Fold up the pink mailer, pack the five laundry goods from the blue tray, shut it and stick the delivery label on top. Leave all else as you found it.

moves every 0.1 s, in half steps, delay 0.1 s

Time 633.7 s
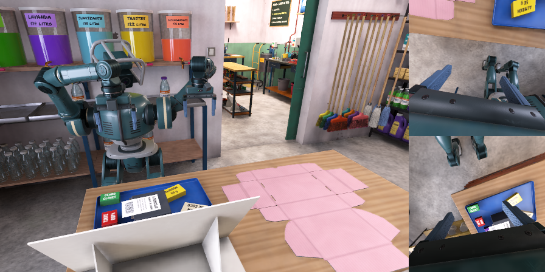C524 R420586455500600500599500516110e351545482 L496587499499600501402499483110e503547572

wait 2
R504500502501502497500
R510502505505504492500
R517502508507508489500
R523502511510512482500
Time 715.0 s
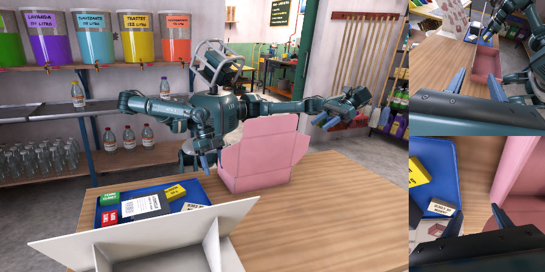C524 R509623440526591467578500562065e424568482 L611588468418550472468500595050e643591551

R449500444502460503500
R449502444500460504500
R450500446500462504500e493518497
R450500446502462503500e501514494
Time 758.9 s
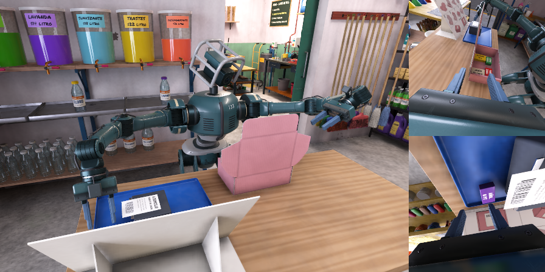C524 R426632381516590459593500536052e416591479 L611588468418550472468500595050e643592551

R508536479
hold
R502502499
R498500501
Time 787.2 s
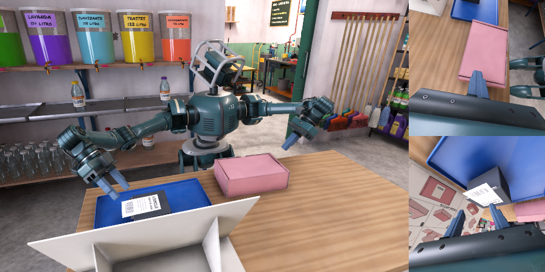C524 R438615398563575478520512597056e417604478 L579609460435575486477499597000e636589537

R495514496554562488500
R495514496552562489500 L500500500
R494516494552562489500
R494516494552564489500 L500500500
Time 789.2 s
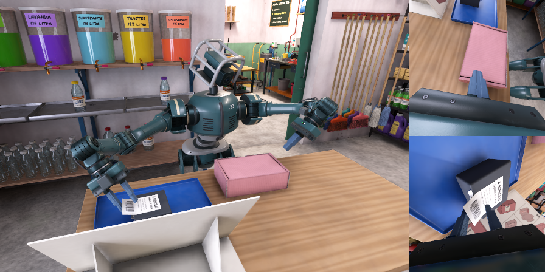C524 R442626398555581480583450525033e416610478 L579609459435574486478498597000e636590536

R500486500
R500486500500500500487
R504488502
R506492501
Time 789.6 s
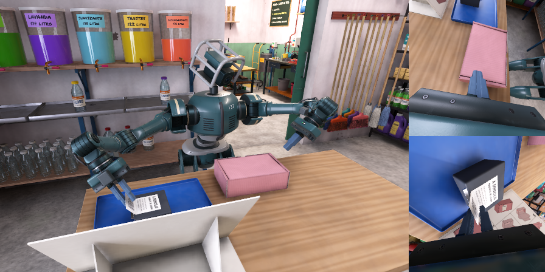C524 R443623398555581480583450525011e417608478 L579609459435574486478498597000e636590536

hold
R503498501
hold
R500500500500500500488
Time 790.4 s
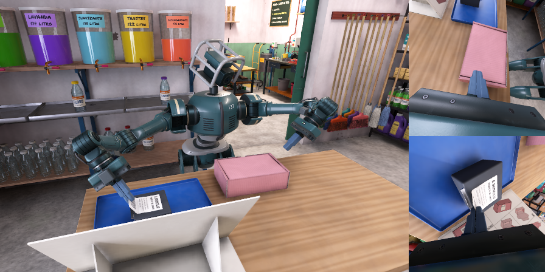C524 R443622398554582480583450525000e417608477 L579609459435574486478498597000e636590536

hold
R501490502
R507472503
R509456504
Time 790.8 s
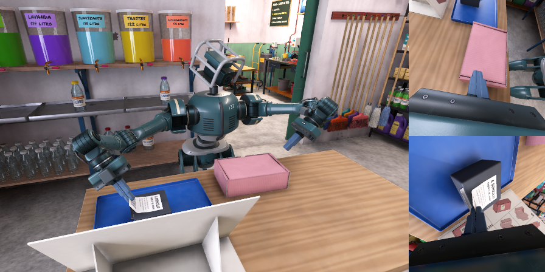C524 R444621398555581480583450525000e417607477 L579609459435574486478498597000e636590536

R510454505
R512450504
R517448504
R523442507
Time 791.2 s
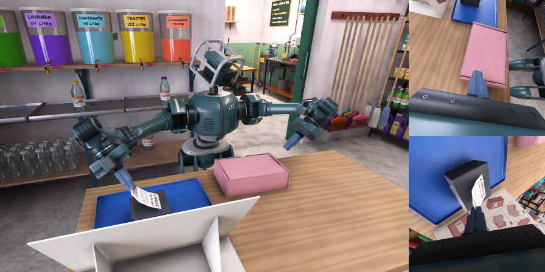C524 R446611399555581480583450525000e419603476 L579609459435574486478498597000e636590536

R526438508
R521450508
R510474505
R503494501
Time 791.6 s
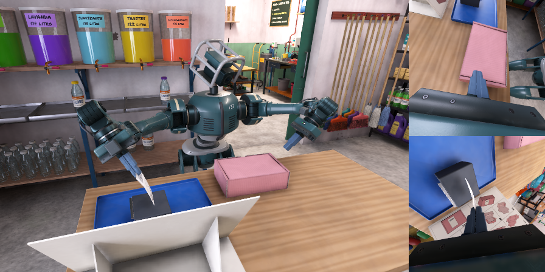C524 R451600401554582480583450525000e423597474 L579609459435574486478498597000e636590536

hold
hold
hold
hold
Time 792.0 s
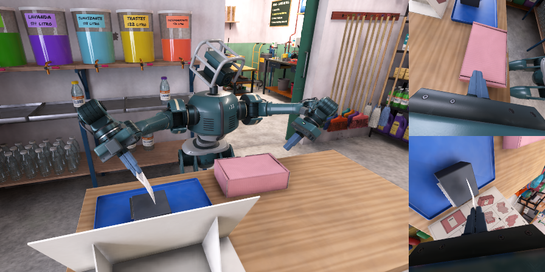C524 R451600401554581480583450525000e423596474 L579609459435574486478498597000e636590536

R500502500
hold
hold
hold
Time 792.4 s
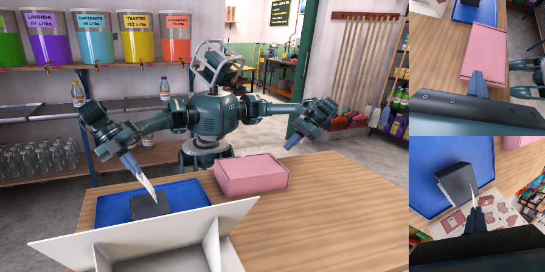C524 R451600401555581480583450525000e423597474 L579609459435574486478498597000e636590536

R530500514501514502500
R560498529504530502500e472534512
R575498538505536504500
R576498540505536504500
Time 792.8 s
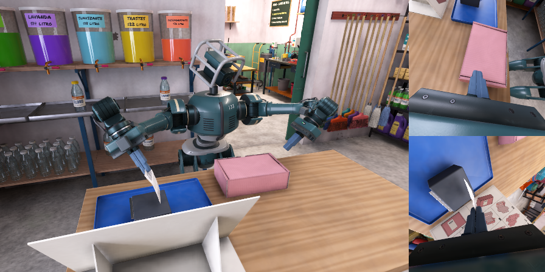C524 R459600404550583474587451512000e420601475 L579609459435574486478498597000e636590536

R576500540503536505500
R575498538502536503500
R575498538504536502500
R573498539505536504500
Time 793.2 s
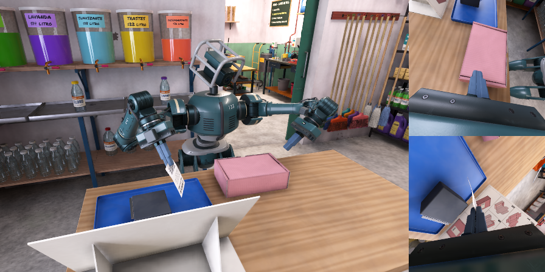C524 R475599412539584463588454489000e420604476 L579609459435574486478498597000e636590536

R573498539505538504500e532482480
R573496539505538504500e530468484 Le500500500
R573498539505536504500e531458486
R573498539503536505500e540450485
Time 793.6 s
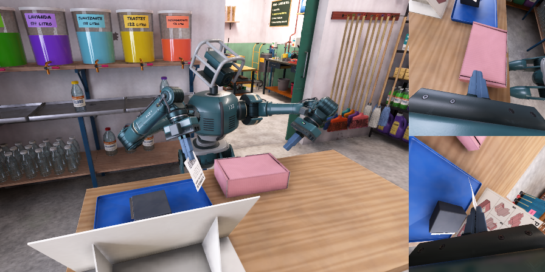C524 R490599421525587457583458464000e426601472 L579609459435574486478498597000e636590536

R573498539502536503500e545446486
R573498539502538503500e554442488
R573496542505538504500e565436491 L500498500
R573498542505536504500e574434495
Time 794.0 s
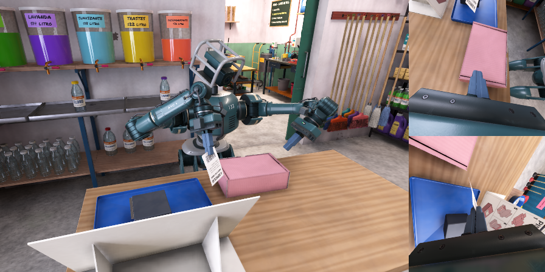C524 R506598429510588453572461443000e436589469 L579609459435574486478498597000e636590536

R573498542505536504500e575434501
R573498542502536503500e581430509
R573496542502536503500e587434515
R574496544502536503500e592438524
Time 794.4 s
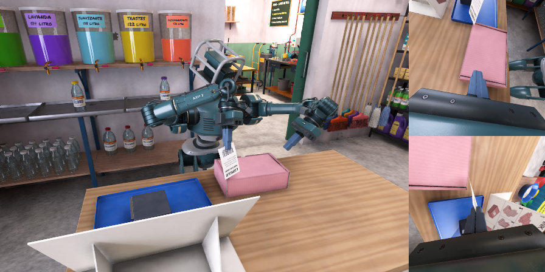C524 R521598438495589454555464425000e452575469 L579609459435574486478498597000e636590536

R574498544505538504500e596442530
R574498544505538504500e599448540
R574498544502536503500e601454546
R568498543502532503500e596466549
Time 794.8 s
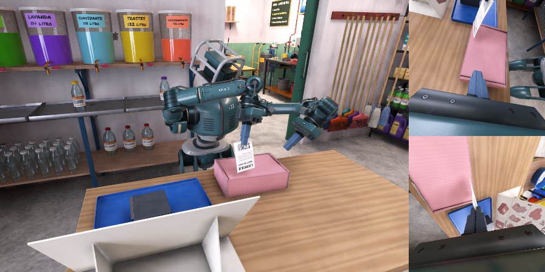C524 R537597447480589460534468411000e472563476 L579609459435574486478498597000e636590536

R544498527501520502500e560480533
R515500509500508500500
R499500498
hold
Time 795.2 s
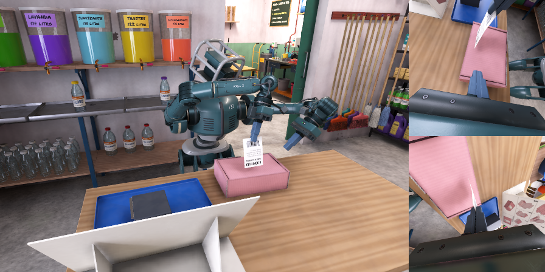C524 R544597451474589463522469408000e485558483 L579609459435574486478498597000e636590536

R500504500
R498526497500500500500e498496501
R495546496500502500500e494490506
R491546512e489478513
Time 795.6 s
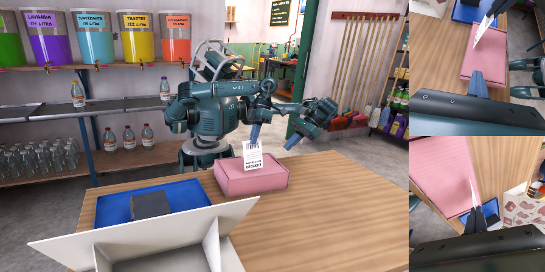C524 R544600451474589463522469408000e485558482 L579609459435574486478498597000e636590536

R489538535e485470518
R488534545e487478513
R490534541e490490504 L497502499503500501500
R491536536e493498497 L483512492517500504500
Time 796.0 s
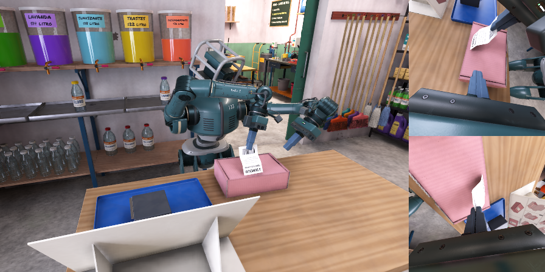C524 R542608458474589463522469408000e482553485 L579609459435574486478498597000e636590536

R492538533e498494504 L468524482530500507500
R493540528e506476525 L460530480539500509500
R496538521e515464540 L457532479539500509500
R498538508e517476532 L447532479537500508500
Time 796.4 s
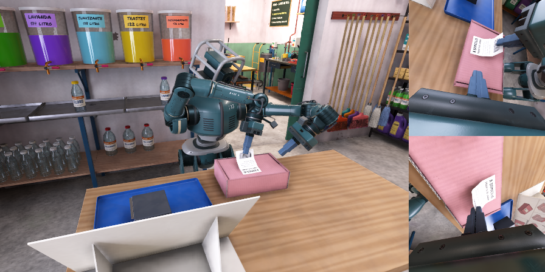C524 R540617464474589463522469408000e482551487 L572614456431572502478476595000e630590528

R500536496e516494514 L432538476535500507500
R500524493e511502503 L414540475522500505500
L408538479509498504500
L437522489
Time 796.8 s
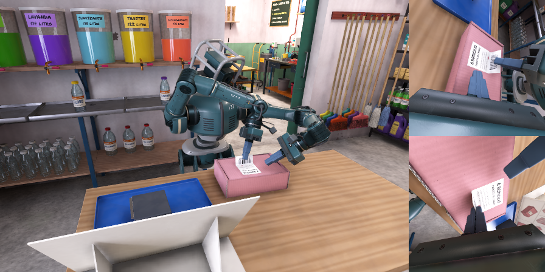C524 R540622464474589463522469408000e484548492 L557621451428567517480456588000e618594515

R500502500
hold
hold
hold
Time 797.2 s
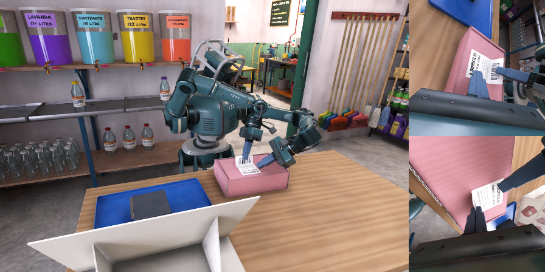C524 R540622464474589463522468408000e484548492 L552623451427567516479456587000e615595513

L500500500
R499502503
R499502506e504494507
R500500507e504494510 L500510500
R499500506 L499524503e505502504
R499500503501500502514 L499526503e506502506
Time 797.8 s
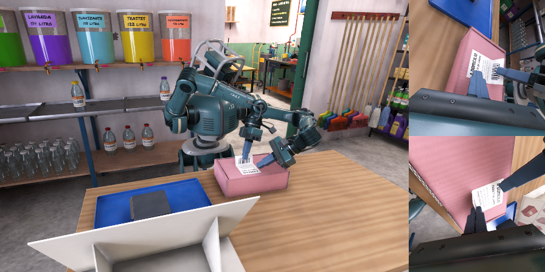C524 R540622465474589463522468408000e485547493 L551624451427567516479456588000e615596513

L501514502e504502502
L501512502e501504502
Le499504498
R496494509501496502506
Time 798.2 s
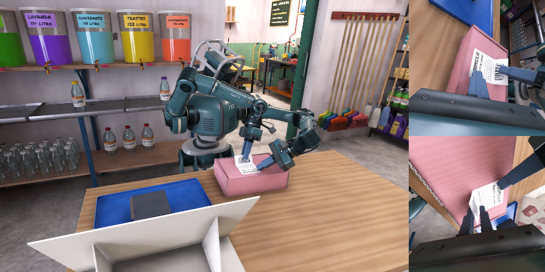C524 R540622465473589464522469408014e485547493 L551626451427566516480457588000e616596514

R492488529503488505500
R474480535507480507520
R448472522508478509500e445472503
R420466504508478509500e420470500
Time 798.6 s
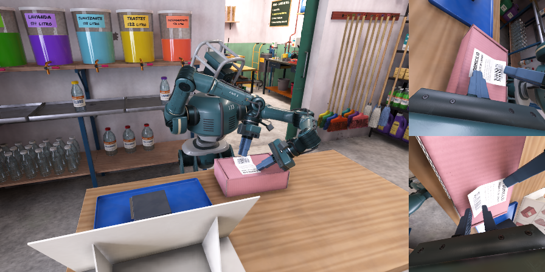C524 R538620470473589464530472409029e482545494 L551626451427566516480457588000e616596514

R406464492505478509500
R399462484505480509500
R398460483506480510500
R419470486505484509500 L501500502
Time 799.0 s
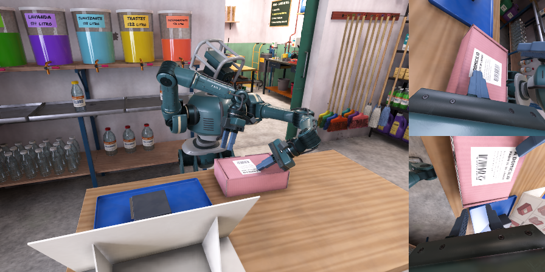C524 R519612469474589463546478414040e462541494 L551626451427566516480457588000e616595514

R461486493 L501482502
R492496498 L496474500492502495500
L487484498477500493500
L482498497464500491500
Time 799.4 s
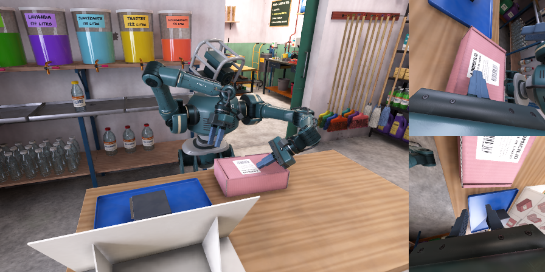C524 R509609468474589464553482417040e451541494 L551623451428567515479458589000e616594514

L481502495461500491500
L481502495461500491500
L479502496461500491500
L485512498470500493500
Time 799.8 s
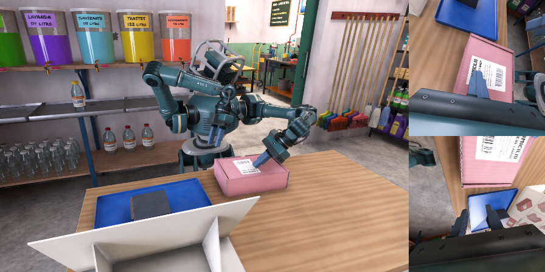C524 R509608468473589464553482417040e451541494 L547623450432574496478484596000e621592518

L492530498
L499534498
L500520500
L501506502
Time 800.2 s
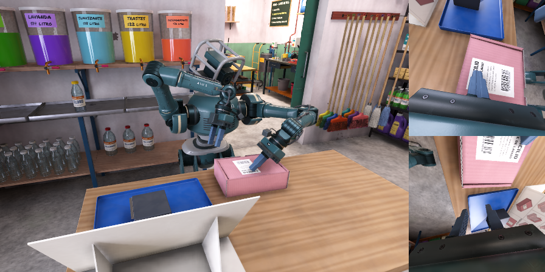C524 R509608468473589463553482417040e451541494 L545626450434574486477499597000e623593520

L501486502502500499500e498484501
L496478521
L488480554
L485504561
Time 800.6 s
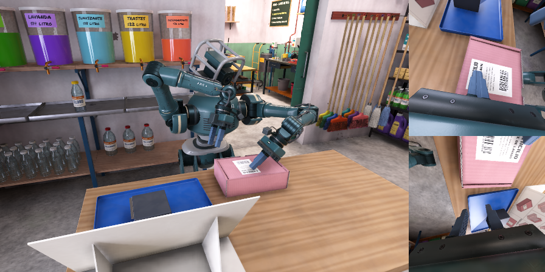C524 R509609468473589464553482417040e451541494 L545624451434574486477499597000e624591521

L492528533
L498534508
L500520500
L500502500
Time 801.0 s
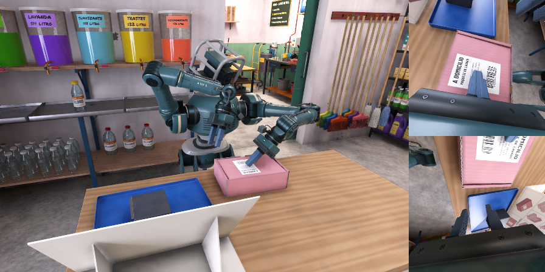C524 R509608468473589464553482417040e451541494 L543627459434574485477499597000e628593525

L500484500e497486499
L495474519e502478508
L488480554e518482526
L485504561e522496529
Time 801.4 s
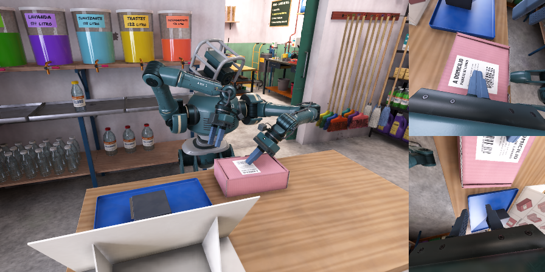C524 R509609468473589464553482417040e451541494 L542624460434574486477498597000e628590525

L492528533e515508517
L498534508
hold
L500496500
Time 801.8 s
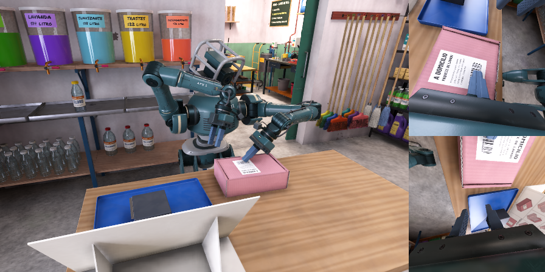C524 R509608468473589464553482417040e451541494 L541627468434574485477499597000e631591529

L500470500
L519442500502500499540
L551428504
L576428505500500500500e522478540
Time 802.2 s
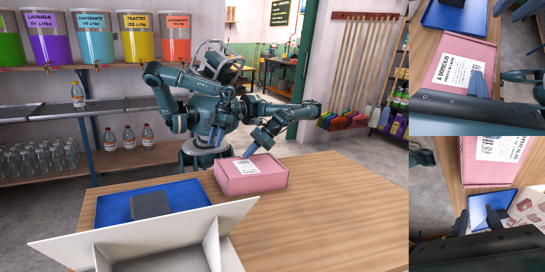C524 R509609468473589464553482417040e451541494 L542621468435574486477498597002e631589530

L584428507
L566444504
L532472502
hold
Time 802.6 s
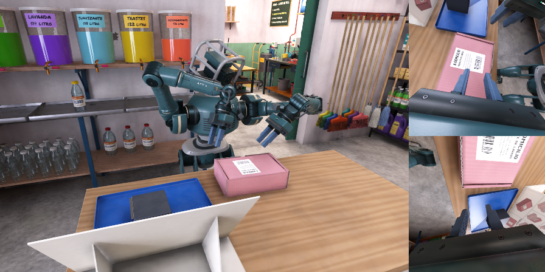C524 R509608468473589464553482417040e451541495 L558607469434574486477498597038e635586537

hold
hold
hold
hold
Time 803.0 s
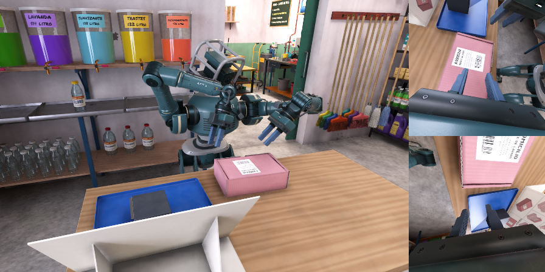C524 R509608468473589464553482417040e451541495 L558606469435574486477498597040e635585537

hold
hold
hold
hold
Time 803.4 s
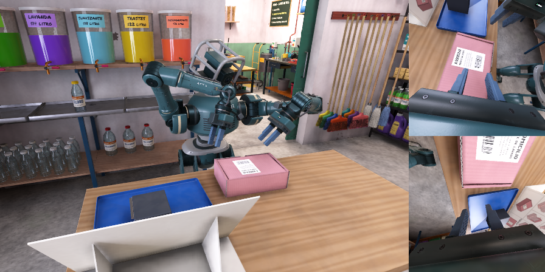C524 R509608468473589464553482417040e451541495 L558606469435574486477498597040e635585537

hold
hold
hold
hold
